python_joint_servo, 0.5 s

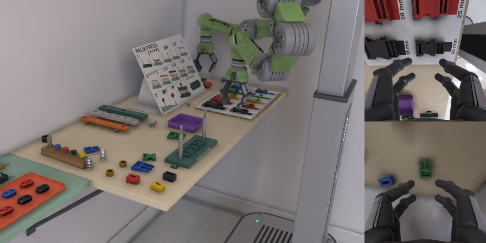R joints 23 31 33 31 28 -109 -2, 604 -457 63, 3 -15 -99, 97 24 -1, 41, tips 18 -29 147, 18 29 146, -18 29 146, -18 -29 147. L joints -50 -53 88 66 44 -128 91, 276 -21 62, 0 4 -100, -100 7 0, 55, tips 18 36 147, 18 -35 147, -18 -30 147, -18 30 147. Torso joints 723. Base. Camera -291 1636 657, 41 -84 -37, -89 -45 4
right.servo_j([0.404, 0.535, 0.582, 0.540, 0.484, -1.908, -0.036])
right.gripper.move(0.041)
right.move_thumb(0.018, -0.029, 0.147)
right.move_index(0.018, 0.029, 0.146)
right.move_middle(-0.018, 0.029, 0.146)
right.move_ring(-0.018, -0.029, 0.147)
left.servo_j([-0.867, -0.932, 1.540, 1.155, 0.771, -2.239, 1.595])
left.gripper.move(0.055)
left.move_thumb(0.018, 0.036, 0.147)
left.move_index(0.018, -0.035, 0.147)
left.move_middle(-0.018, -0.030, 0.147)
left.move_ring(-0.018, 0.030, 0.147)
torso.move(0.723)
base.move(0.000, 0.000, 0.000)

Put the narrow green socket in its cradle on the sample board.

right.servo_j([0.407, 0.541, 0.573, 0.540, 0.484, -1.894, -0.061])
right.gripper.move(0.042)
right.move_index(0.018, 0.030, 0.146)
right.move_middle(-0.018, 0.030, 0.146)
left.servo_j([-0.328, -0.953, 1.667, 1.234, 1.037, -2.544, 0.987])
left.gripper.move(0.030)
left.move_thumb(0.018, 0.020, 0.145)
left.move_index(0.018, -0.018, 0.144)
left.move_middle(-0.018, -0.017, 0.144)
left.move_ring(-0.018, 0.017, 0.144)
